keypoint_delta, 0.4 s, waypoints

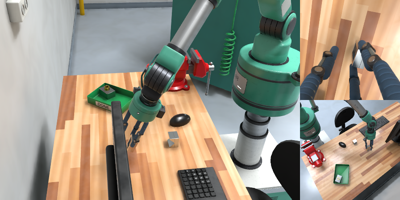R -57 788 899, -34 94 10, 44 6 90, 47. Camera 894, 1 57 82, 100 -3 0

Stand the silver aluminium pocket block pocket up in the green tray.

R477501633450466521445477500
